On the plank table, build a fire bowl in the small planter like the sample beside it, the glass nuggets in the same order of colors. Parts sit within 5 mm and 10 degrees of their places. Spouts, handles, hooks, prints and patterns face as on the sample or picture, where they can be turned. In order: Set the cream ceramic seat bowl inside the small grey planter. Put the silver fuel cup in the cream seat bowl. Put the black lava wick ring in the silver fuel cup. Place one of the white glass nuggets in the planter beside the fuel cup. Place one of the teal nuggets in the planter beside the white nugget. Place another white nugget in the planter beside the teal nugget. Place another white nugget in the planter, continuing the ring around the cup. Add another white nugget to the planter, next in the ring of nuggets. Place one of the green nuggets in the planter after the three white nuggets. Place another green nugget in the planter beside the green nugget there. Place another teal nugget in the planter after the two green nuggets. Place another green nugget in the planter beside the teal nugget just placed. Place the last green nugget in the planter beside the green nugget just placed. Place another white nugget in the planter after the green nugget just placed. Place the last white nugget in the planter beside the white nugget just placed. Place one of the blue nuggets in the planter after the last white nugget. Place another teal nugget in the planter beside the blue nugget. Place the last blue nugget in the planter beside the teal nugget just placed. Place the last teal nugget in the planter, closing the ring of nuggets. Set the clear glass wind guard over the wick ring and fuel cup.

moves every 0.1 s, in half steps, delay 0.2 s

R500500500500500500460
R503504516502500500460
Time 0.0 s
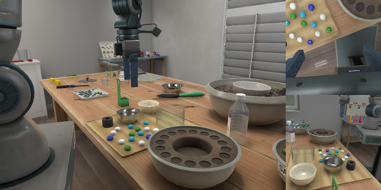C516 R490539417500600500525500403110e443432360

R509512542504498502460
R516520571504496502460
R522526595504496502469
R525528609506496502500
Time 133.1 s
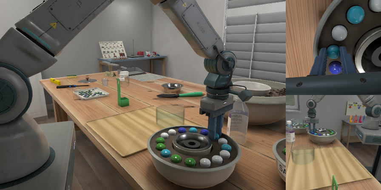C516 R555582405500600500423500436025e494463383

hold
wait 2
R498480504500494500500
R495462512500484500500
R484456539500472500500
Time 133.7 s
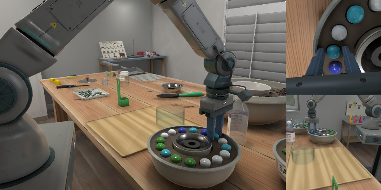C516 R555581405500600500424500435033e494463383

R474468568500466500500
R467480588500462500500
R464492592500460500500
R462498593500462500500
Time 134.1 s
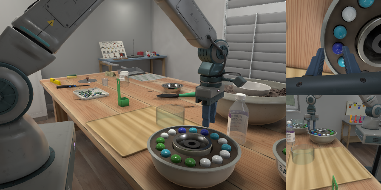C516 R551573417500600500441500419033e489460386

R462500593500462500500
R464496592500462500500
R464498592500460500500
R464498592500462500500
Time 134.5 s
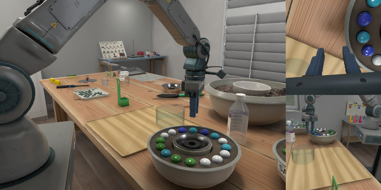C516 R543573436500600500466500406033e486462393

R462500593500462500500
R464506592500462500500
R465516586500462500500
R476530562500466500500
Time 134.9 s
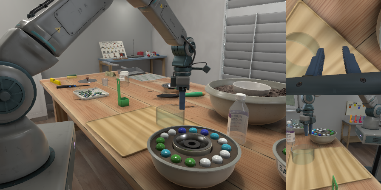C516 R536573453500600500489500401033e485465399

R484538535502470500500
R495528512502482500500
hold
hold
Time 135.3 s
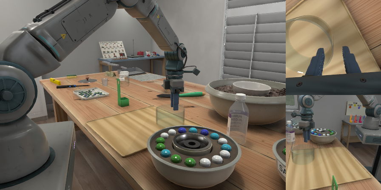C516 R531579464500600500513500401033e485472406

hold
hold
hold
R500524500
R500546500
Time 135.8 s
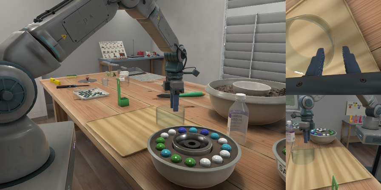C516 R532580464500600500514500401033e486473406

R500554500
R500542500
R500524500
R500510500
